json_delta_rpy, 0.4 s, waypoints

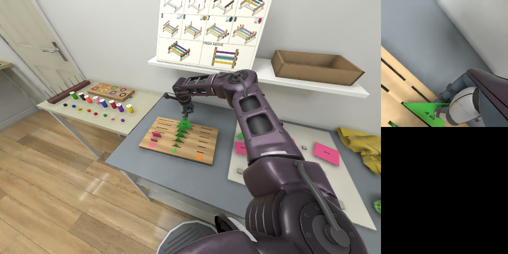R 595 -255 78, -30 21 -93, 67 -65 -36, 0, tips 12 31 105, 19 43 106, 5 43 106, -8 35 51, -18 33 46. Base. Head -28 47. Camera 122 -40 558, 60 -32 -73, -47 -88 0

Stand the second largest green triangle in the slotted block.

{"arm": {"position": {"x": -8.0, "y": 11.8, "z": 0.9}, "rotation": {"roll": -8.6, "pitch": -8.5, "yaw": 0.6}, "thumb": {"thumb_x": 0.7, "thumb_y": 6.1, "thumb_z": -1.9}, "index": {"index_x": -0.7, "index_y": -3.1, "index_z": -1.1}, "middle": {"middle_x": 0.4, "middle_y": -2.9, "middle_z": -0.7}, "ring": {"ring_x": -0.1, "ring_y": 0.0, "ring_z": 0.1}, "little": {"little_x": 0.3, "little_y": 0.0, "little_z": 0.0}}, "head": {"pan": -0.1, "tilt": 0.0}}
